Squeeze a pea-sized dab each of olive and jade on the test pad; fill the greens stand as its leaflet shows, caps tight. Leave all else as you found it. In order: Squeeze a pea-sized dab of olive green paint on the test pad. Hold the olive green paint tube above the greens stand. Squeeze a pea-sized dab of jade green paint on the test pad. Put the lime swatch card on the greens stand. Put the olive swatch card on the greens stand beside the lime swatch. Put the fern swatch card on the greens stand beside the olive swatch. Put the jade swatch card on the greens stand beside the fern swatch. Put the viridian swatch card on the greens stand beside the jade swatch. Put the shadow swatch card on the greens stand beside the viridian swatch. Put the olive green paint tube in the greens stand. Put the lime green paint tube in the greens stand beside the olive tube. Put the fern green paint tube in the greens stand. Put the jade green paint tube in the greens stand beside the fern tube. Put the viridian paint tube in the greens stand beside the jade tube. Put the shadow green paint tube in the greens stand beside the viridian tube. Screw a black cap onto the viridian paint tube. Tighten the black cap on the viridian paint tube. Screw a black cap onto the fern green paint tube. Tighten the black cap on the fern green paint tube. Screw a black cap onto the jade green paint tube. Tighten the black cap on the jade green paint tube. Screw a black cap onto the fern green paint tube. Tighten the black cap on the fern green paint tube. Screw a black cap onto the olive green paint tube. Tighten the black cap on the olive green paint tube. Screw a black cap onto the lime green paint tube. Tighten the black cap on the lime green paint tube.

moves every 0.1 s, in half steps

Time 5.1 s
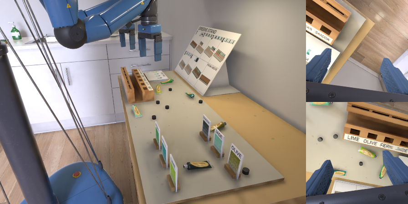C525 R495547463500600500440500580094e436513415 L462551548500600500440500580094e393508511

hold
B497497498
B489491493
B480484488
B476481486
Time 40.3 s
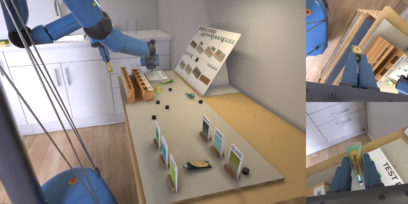C525 R494578543504556583600501494025e452510435 L437560514516599506581483556008e357523481

R500508500497500500500
R500506500
hold
hold
hold
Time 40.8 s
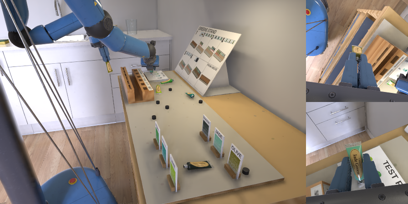C525 R495580543504557582600500494025e453509436 L437560514516599506581483556008e357523481

R499494499
R500488494499500499500
R504484482494496494500
R509484463487490490500
R515494435479484481500
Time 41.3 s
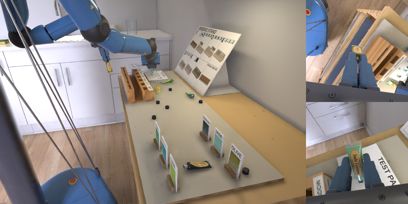C525 R496577537504563578600494500025e450512431 L437560514516599506581483556008e357523481

R522504411472478474500
R527508393465470473500
R530506382461464471500
R531506377458462471500
R531506377458460474500
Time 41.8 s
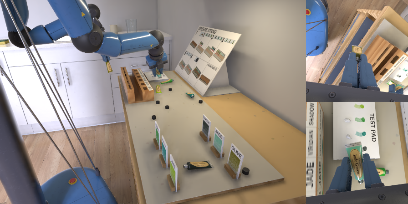C525 R504578506504584553590474535025e447518418 L437560514516599506581483556008e357523481

R531504377458456477500
R530506376458454480500
R530508376458452485500
R530514379458452488500
R528520386461454491500
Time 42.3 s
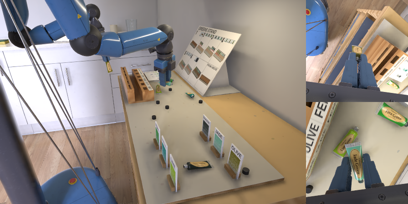C525 R511580476502597523565481574025e447519413 L437560514516599506581483556008e357523481

R525526397463456494500
R519532420472466497500
R515536444480476500500
R507530468487484501500
R503520486
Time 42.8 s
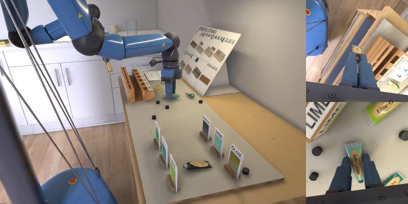C525 R516589456501600500540500591025e450518412 L437560514516599506581483556008e357523481

R500510497499498499500
R500504500
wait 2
R500500500500500500514
R500500500500500500510
hold
